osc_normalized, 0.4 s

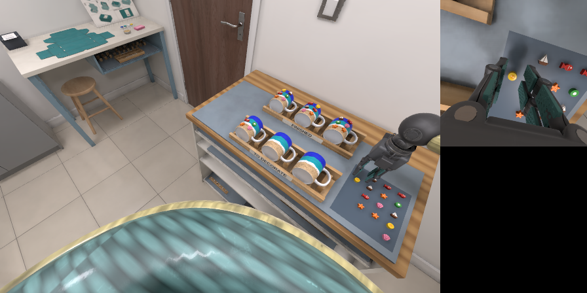R 666 -249 857, 0 1 -100, -23 -97 -1, 30. Base. Camera 114 37 1438, 52 31 -80, 52 -86 0

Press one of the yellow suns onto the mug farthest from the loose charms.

[0.000, -0.005, -0.059, 0.000, 0.000, 0.000, 0.46, 0.000, 0.000, 0.000]
